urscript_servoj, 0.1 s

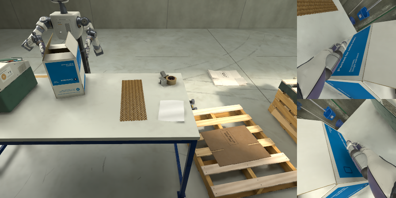R joints 57 23 -49 96 -130 53 -65, 651 49 1210, 13 97 -21, 86 -22 -45, 29, tips 55 104 74, 27 143 96, 5 153 102, -18 145 97, -40 122 87. L joints 22 20 16 122 42 -85 94, 579 278 1209, 57 -80 -21, -66 -59 46, 30, tips 55 -104 74, 27 -143 96, 5 -154 102, -18 -145 97, -40 -122 86. Torso joints 813. Base. Camera 2263 913 1892, -80 1 -60, 1 100 0
servoj([0.9985, 0.4037, -0.8487, 1.6736, -2.2697, 0.9313, -1.1388]) # right
rq_move(177) # right
set_thumb([0.055, 0.104, 0.074]) # right
set_index([0.027, 0.143, 0.096]) # right
set_middle([0.005, 0.153, 0.102]) # right
set_ring([-0.018, 0.145, 0.097]) # right
set_little([-0.040, 0.122, 0.087]) # right
servoj([0.3760, 0.3575, 0.2825, 2.1309, 0.7363, -1.4895, 1.6342]) # left
rq_move(176) # left
set_thumb([0.055, -0.104, 0.074]) # left
set_index([0.027, -0.143, 0.096]) # left
set_middle([0.005, -0.154, 0.102]) # left
set_ring([-0.018, -0.145, 0.097]) # left
set_little([-0.040, -0.122, 0.086]) # left
set_torso([0.813])
set_base([0.000, 0.000, 0.0000])

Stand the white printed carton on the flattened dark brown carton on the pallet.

servoj([1.0211, 0.3300, -0.8548, 1.5487, -2.2686, 0.8985, -1.1941]) # right
set_ring([-0.017, 0.145, 0.097]) # right
set_little([-0.040, 0.123, 0.084]) # right
servoj([0.4464, 0.3332, 0.2095, 2.0105, 0.6787, -1.4252, 1.6122]) # left
set_thumb([0.056, -0.104, 0.074]) # left
set_ring([-0.017, -0.145, 0.098]) # left
set_little([-0.040, -0.123, 0.084]) # left
